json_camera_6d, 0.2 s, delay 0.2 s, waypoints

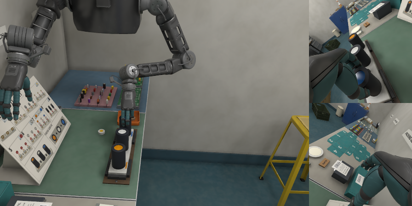R -425 12 893, -5 87 48, -3 48 -88, 96, tips 15 -12 123, 21 106 124, 4 106 125, -13 107 122. L -134 79 1287, -5 87 49, -8 -49 87, 48, tips 15 -13 124, 24 -76 125, 6 -75 125, -10 -41 58. Base. Camera 1626, 5 -87 -48
{"right": {"position": [-0.425, 0.012, 0.893], "rotation": [0.998, 0.056, -0.002, -0.029, 0.483, -0.875], "gripper": 0.096, "thumb": [0.015, -0.012, 0.123], "index": [0.021, 0.106, 0.124], "middle": [0.004, 0.106, 0.125], "ring": [-0.013, 0.107, 0.122]}, "left": {"position": [-0.134, 0.079, 1.287], "rotation": [-0.995, -0.004, -0.097, -0.083, -0.489, 0.868], "gripper": 0.048, "thumb": [0.015, -0.013, 0.124], "index": [0.024, -0.076, 0.125], "middle": [0.006, -0.075, 0.125], "ring": [-0.010, -0.041, 0.058]}, "base": [0.000, 0.000, 0.000]}

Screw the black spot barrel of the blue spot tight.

{"right": {"position": [-0.426, 0.012, 0.892], "rotation": [0.998, 0.056, -0.002, -0.029, 0.483, -0.875], "gripper": 0.096, "thumb": [0.015, -0.012, 0.123], "index": [0.021, 0.106, 0.124], "middle": [0.004, 0.106, 0.125], "ring": [-0.013, 0.107, 0.122]}, "left": {"position": [-0.138, 0.079, 1.287], "rotation": [-0.700, -0.380, 0.604, 0.712, -0.309, 0.631], "gripper": 0.034, "thumb": [0.018, -0.046, 0.116], "index": [0.022, -0.059, 0.121], "middle": [0.006, -0.060, 0.120], "ring": [-0.010, -0.042, 0.057]}, "base": [0.000, 0.000, 0.000]}
